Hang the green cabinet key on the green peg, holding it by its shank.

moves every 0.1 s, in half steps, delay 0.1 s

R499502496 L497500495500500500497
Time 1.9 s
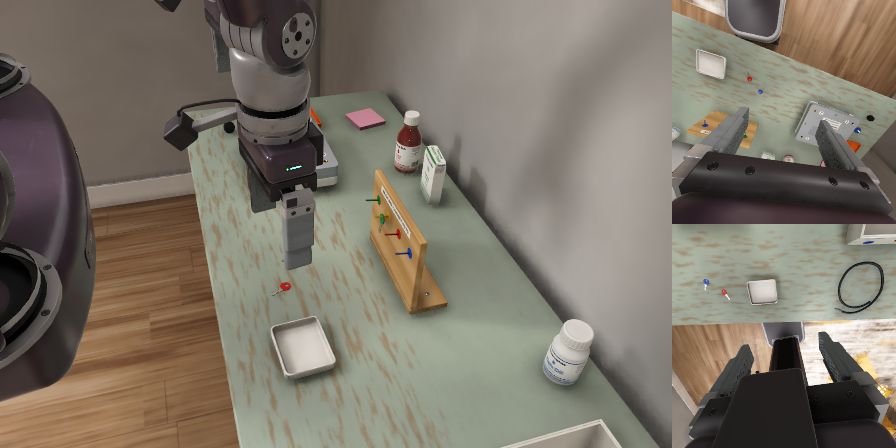C539 R488602369500600500543500410094e466482341 L465597453500600499456500590094e432482422

L508506491505508495500
L519518485512522488492
L534534478520540481500
L548546468527560474493
L561550454533570471500
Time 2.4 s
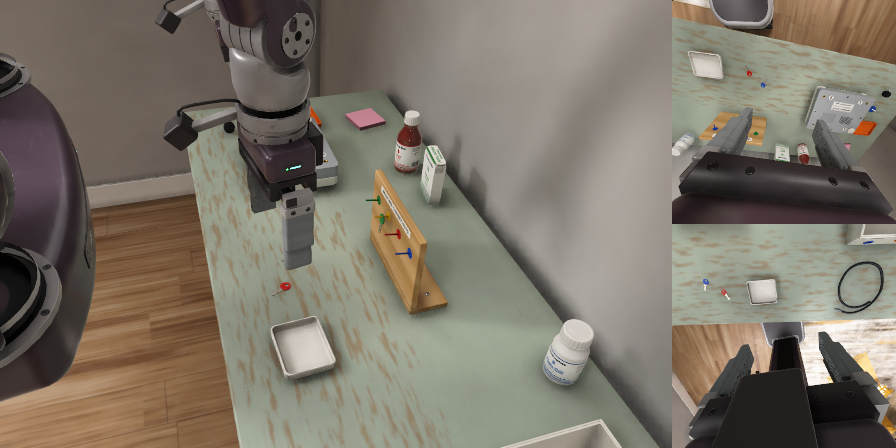C539 R488602369500600500543500410094e467482341 L471603450511599508477494597078e433483420

L553550465537570474494e552552513
L550550472541566477500e558560516
L553550467543564477493e562572517
L550548468542564479500e556582518
L548548468544562481494
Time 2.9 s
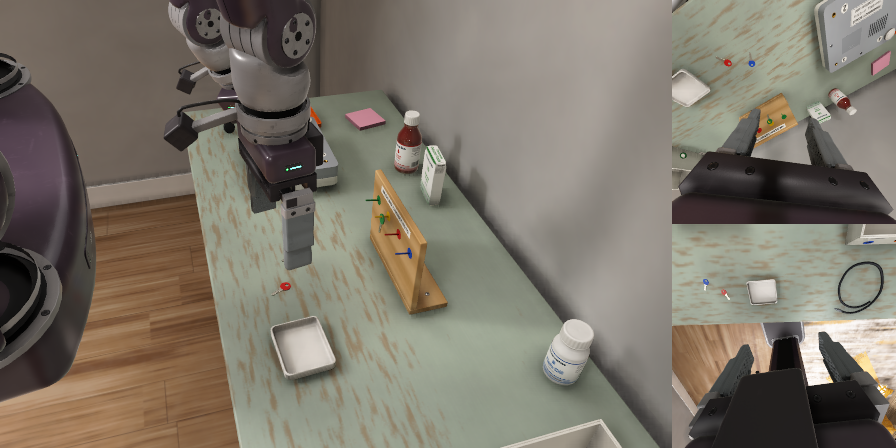C539 R488602369500600500543500410094e467482341 L485617443543587524534459585065e446495419

L546546471546558484500
L543544475547556484494
L538544478547552486500
L538544478547550488493
L536544480549548488500
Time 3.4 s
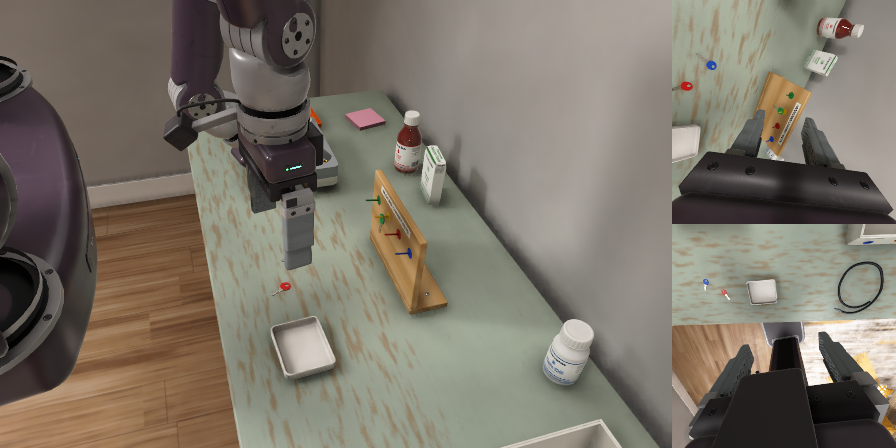C539 R488602369500600500543500410094e466482341 L497629438568568528559427534046e458517418

L534542482551544489494
L532540481552542491500
L529540483552540493497
L529538487552536495500
L526538488554534495500
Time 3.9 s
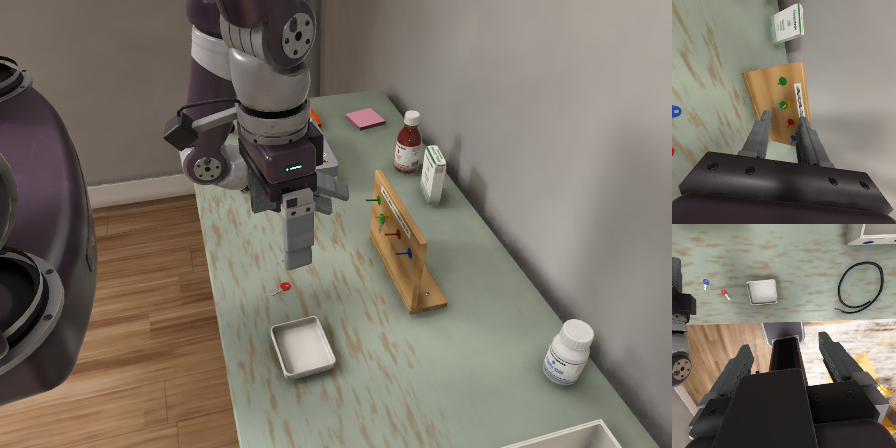C539 R488602369500600500543500410094e466482341 L506640434583549525555421473037e463540418

L524536490553532497500
L522536492555530499500
L519534493555528501500
L519534495554526503500
L517530497552522505500
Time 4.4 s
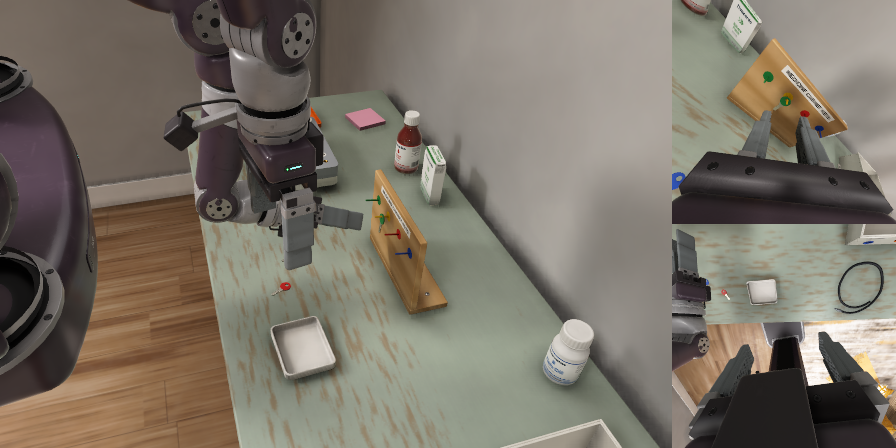C539 R488602369500600500543500410094e466482341 L513650433590537522540448424037e463557418

L513526496546520506500
L509520495536516504500
L505516497526510505500
L502508498516506503500
L500502498506502501500
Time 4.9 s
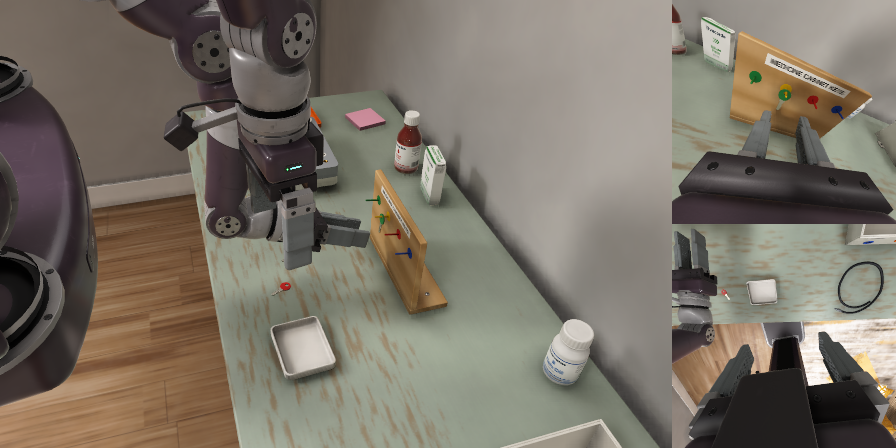C539 R488602369500600500543500410094e466482341 L516655433592534520529479407037e462566418

hold
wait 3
L499500494
L499500492
hold
hold
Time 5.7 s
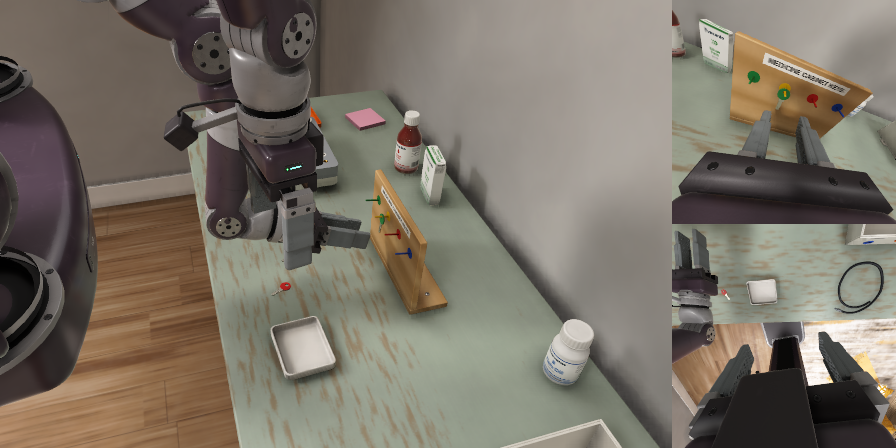C539 R488602369500600500543500410094e466482341 L516656433592533520528480406037e462566417

hold
L504502499
L512504502500500500497
L517506505
L521508506
L523508506
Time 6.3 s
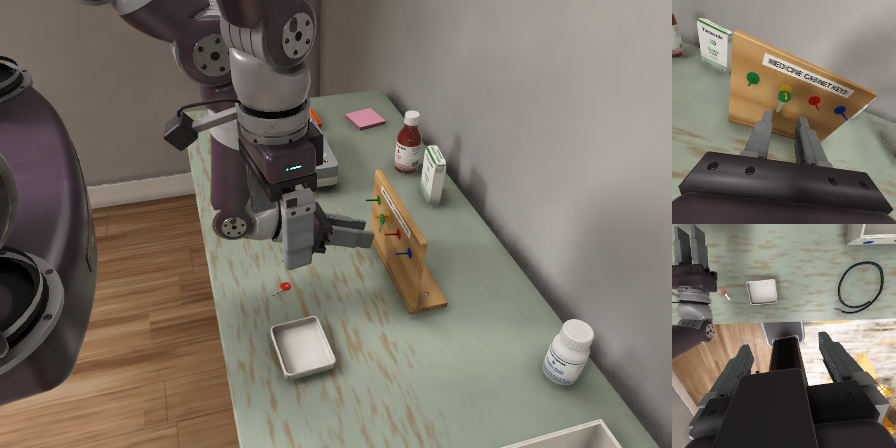C539 R488602369500600500543500410094e466482341 L519657434592533520528480406034e462567418

L524506504500498500497
L518504503
L512502500
L504500499
hold
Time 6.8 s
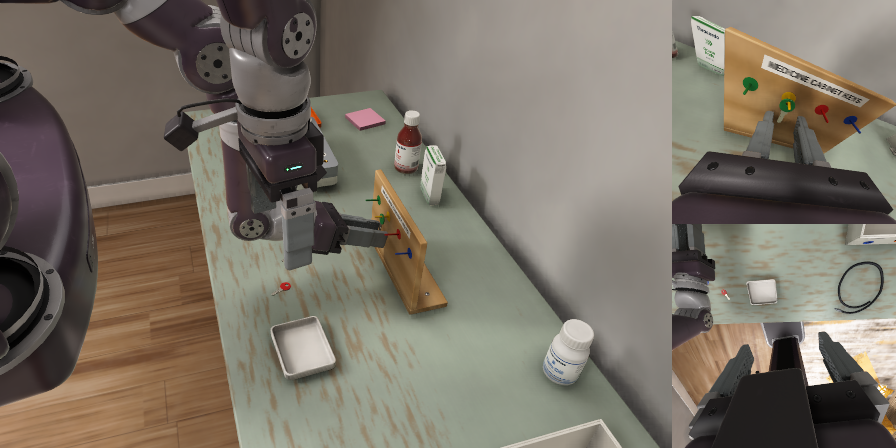C539 R488602369500600500543500410094e466482341 L525658436592533521529480406031e462569418

hold
L499500496502500500470
hold
hold
hold
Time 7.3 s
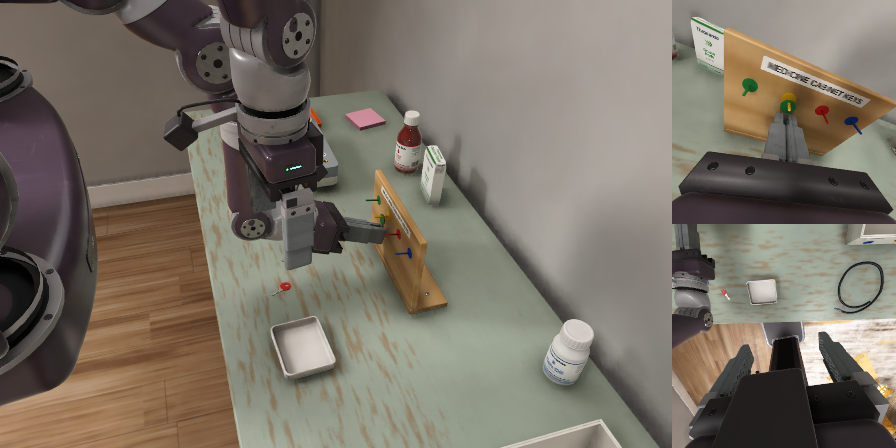C539 R488602369500600500543500410094e466482341 L525658436592533522529481406005e462569418

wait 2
L497498495
L493496495
L489494494
L487496494
L485496493
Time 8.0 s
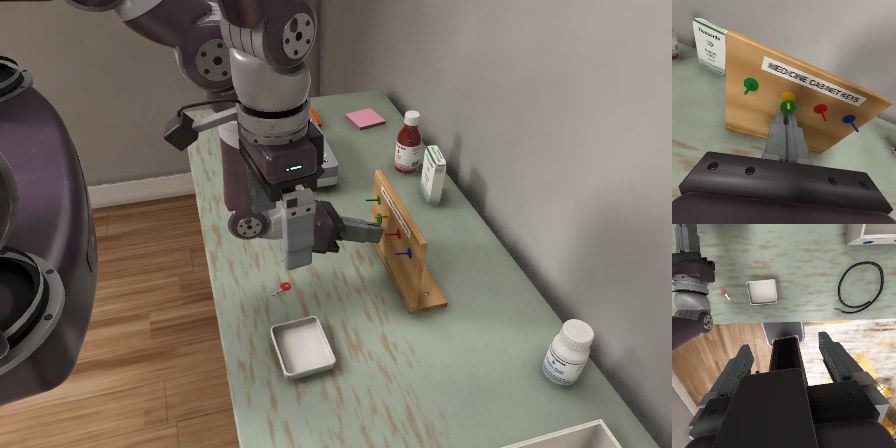C539 R488602369500600500543500410094e466482341 L523657436592534521529481406005e462568418

L481496493
L480498497
L481498505
L481498517500502500500
L481498527
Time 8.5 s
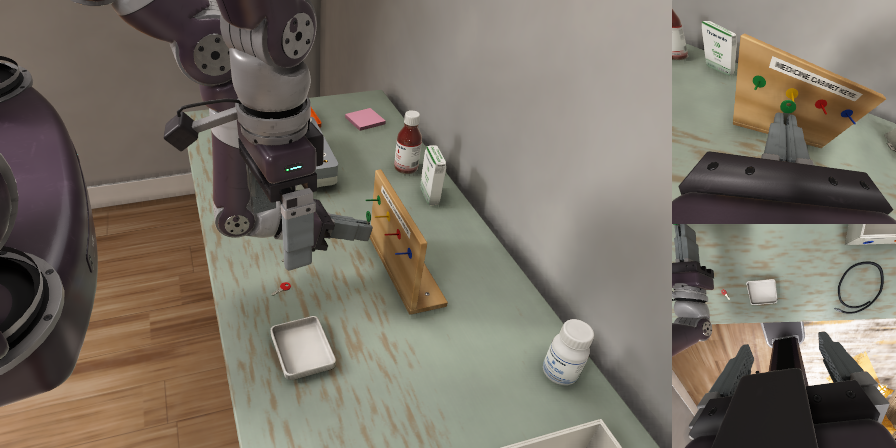C539 R488602369500600500543500410094e466482341 L518657437592533521529481406005e461567419

L484498532
L489500530502500500500
L495502526
L501502518
L505500509
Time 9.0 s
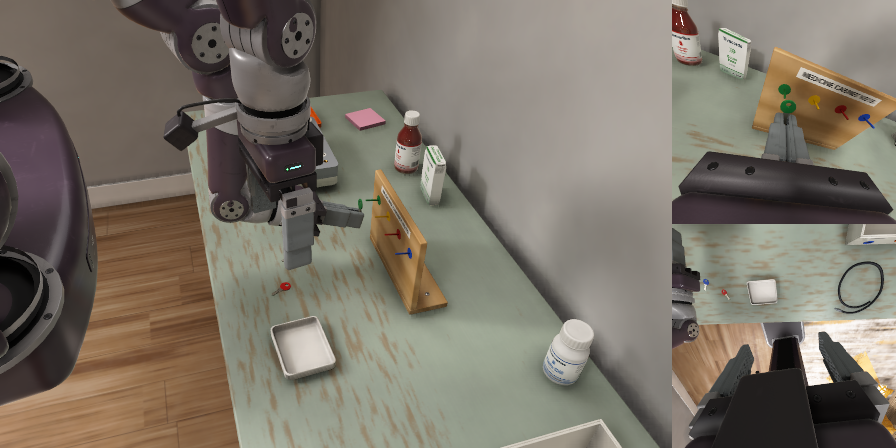C539 R488602369500600500543500410094e466482341 L516657445592534521528481406005e458567427

L504498501
L503500496
L503500496
hold
L501500496
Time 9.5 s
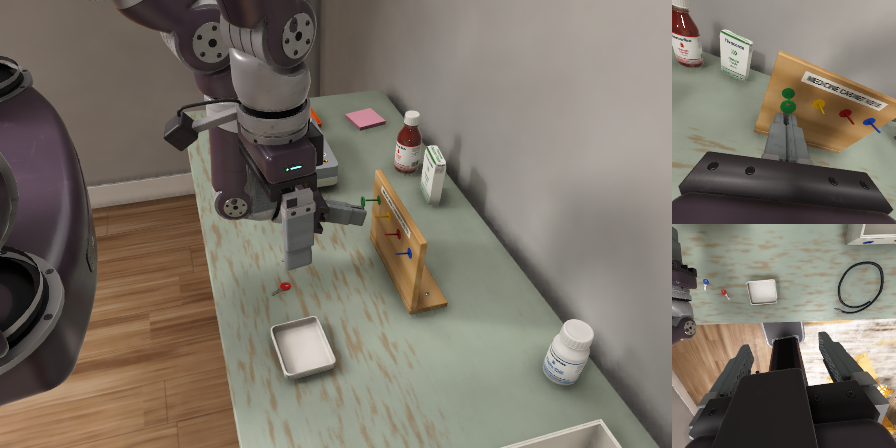C539 R488602369500600500543500410094e466482341 L517657447592534521528482406005e457568428

hold
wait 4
L503500494
L507500497
L508500499
L508500499
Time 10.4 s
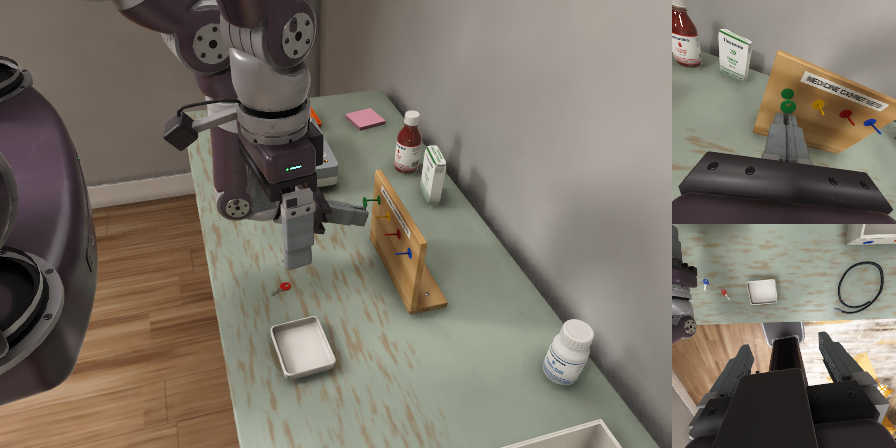C539 R488602369500600500543500410094e466482341 L518657447592534521528482406005e458568428

L509502497
L508502499
L508502499
L506502499
hold
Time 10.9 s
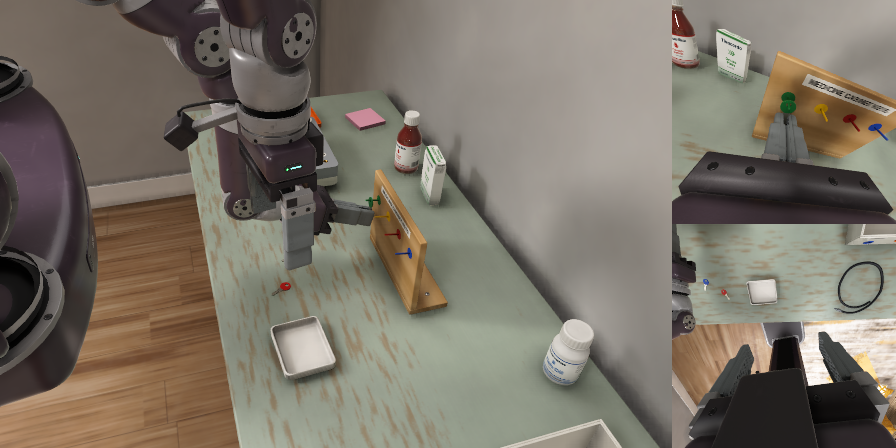C539 R488602369500600500543500410094e466482341 L521658448592534521528482406005e458569428

L501500496
hold
hold
hold
L499498496500500500522
hold
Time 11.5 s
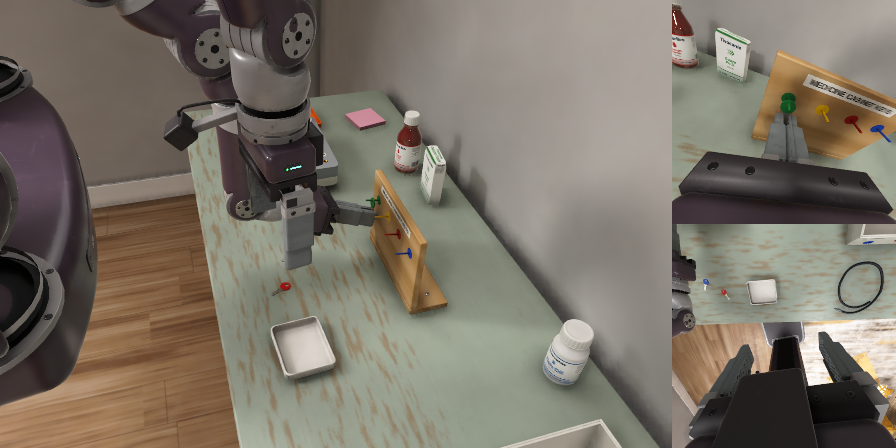C539 R488602369500600500543500410094e466482341 L521658448592534521528482406017e458569427

hold
hold
L487500494498500502507
L464498486493498505500
L439492479488496510511
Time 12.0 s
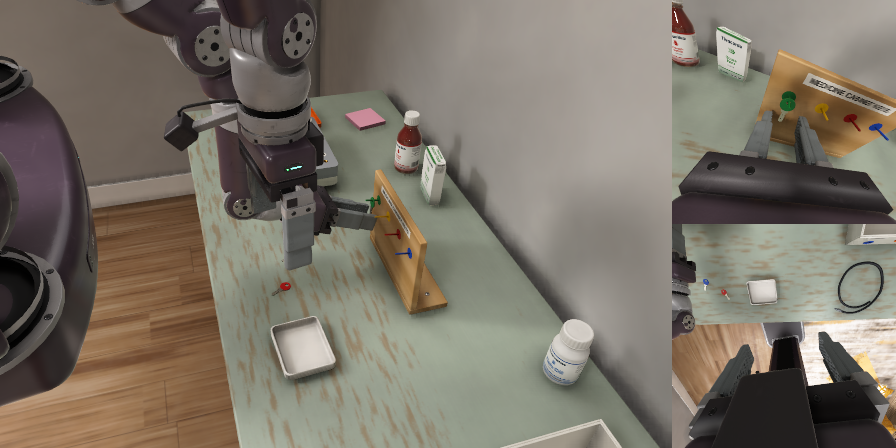C539 R488602369500600500543500410094e466482341 L519658447591535521529481406034e458568428

L423484474484496511500
L426480473484496511505
L443482478486496508500
L468488484491496505500
hold
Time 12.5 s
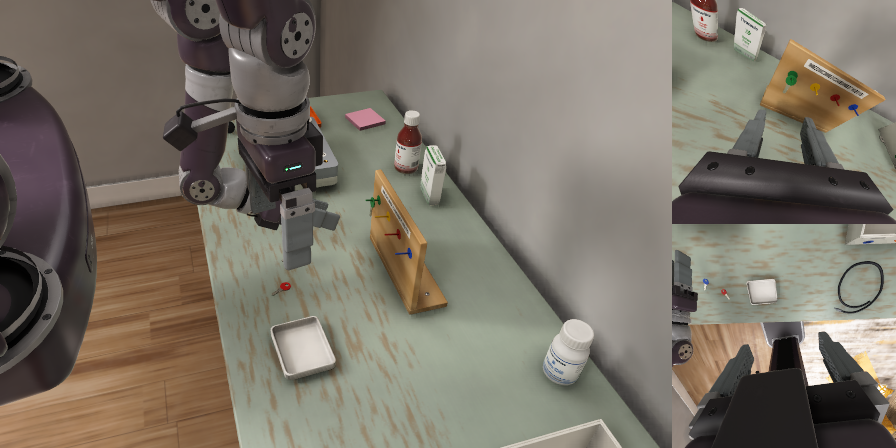C539 R488602369500600500543500410094e466482341 L502654442587546519535471411050e456558431

hold
hold
hold
hold
hold
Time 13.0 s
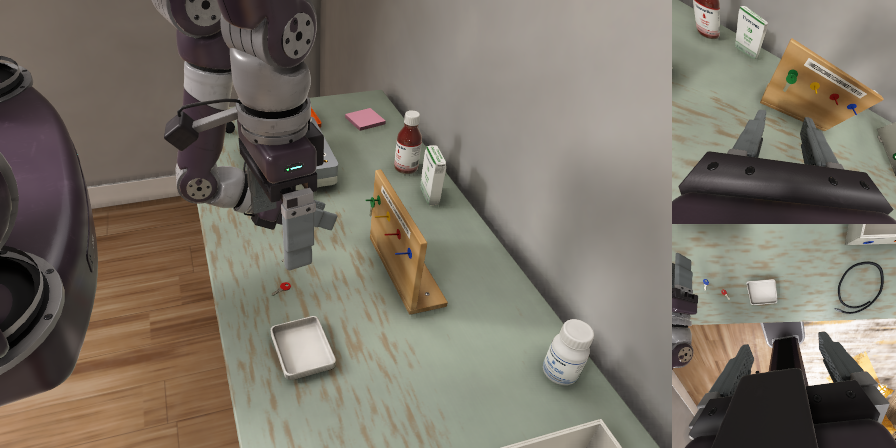C539 R488602369500600500543500410094e466482341 L501653442586547519536471411050e456557431

hold
L499500496
hold
hold
hold
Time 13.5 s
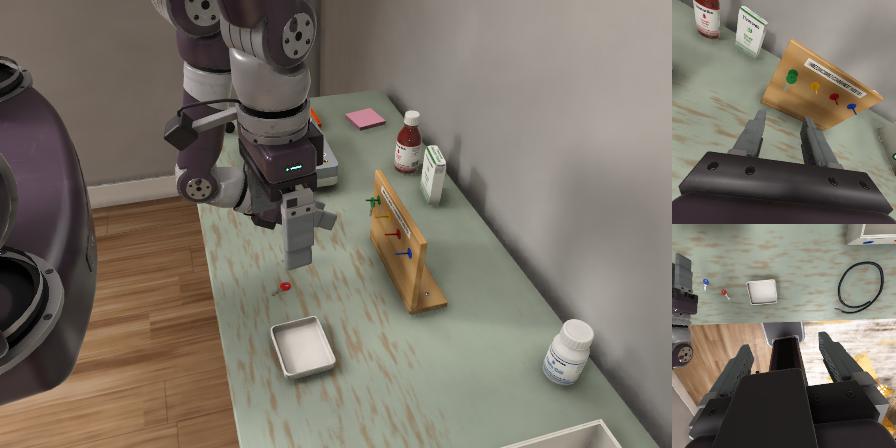C539 R488602369500600500543500410094e466482341 L501653442586547519536471411050e455557431

done
